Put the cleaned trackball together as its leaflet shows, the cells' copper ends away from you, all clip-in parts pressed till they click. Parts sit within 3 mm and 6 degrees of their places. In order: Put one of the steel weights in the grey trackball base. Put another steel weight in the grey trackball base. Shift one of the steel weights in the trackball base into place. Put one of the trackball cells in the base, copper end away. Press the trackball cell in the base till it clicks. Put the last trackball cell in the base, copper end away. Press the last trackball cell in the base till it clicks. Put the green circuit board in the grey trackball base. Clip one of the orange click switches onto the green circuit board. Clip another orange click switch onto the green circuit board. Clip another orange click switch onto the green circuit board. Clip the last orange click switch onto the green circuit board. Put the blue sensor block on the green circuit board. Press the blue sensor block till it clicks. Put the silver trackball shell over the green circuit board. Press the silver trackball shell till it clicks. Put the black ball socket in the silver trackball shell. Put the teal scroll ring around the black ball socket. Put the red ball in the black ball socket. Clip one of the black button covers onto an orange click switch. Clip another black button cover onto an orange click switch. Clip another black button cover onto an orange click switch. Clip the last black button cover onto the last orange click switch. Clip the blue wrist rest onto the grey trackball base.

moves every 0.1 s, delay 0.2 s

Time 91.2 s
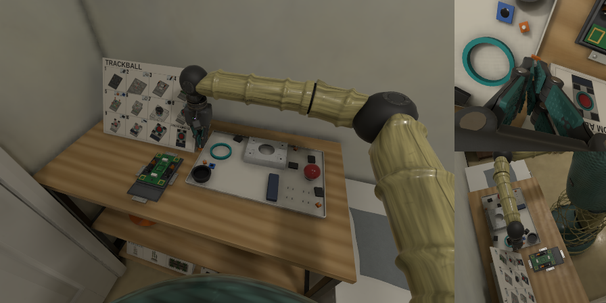C545 R471628395501600501403501526004e581567346

R463498458500497500500
R463498459
R468501463499498501500
R473504470
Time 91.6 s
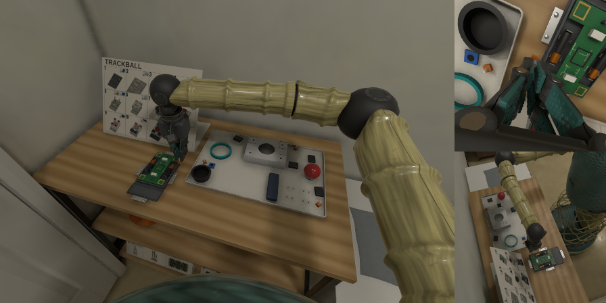C545 R455626377501600501402501521004e571566348

R482506480
R490507489500500500500
R496505495
hold
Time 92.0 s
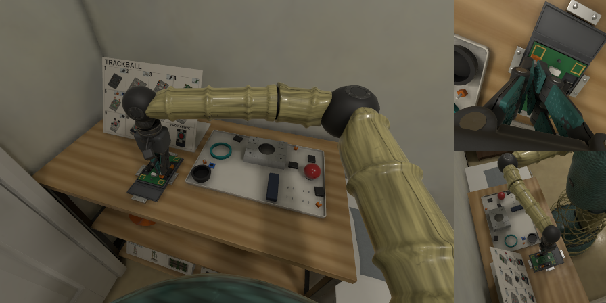C545 R443628365501600500402501520004e563566349

hold
hold
R501506501500502500500
R502511501500504500500e502508500
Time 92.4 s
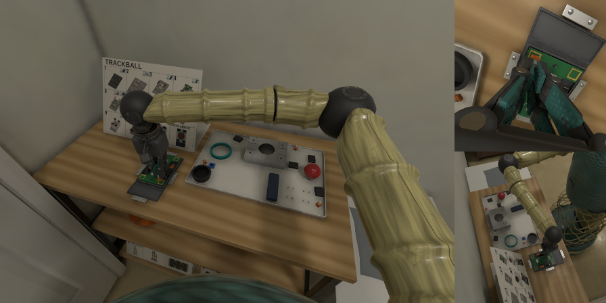C545 R442629363501600501402501520004e562567350

R501513500e501510501
R500512500500501500500e500509500
R500511500
R500515500
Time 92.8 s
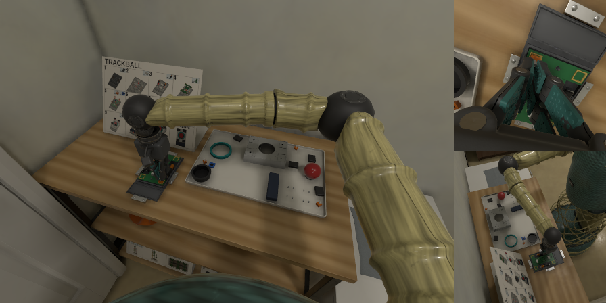C545 R442633364500600500403500523004e562570350

hold
hold
R500506500
R500501500
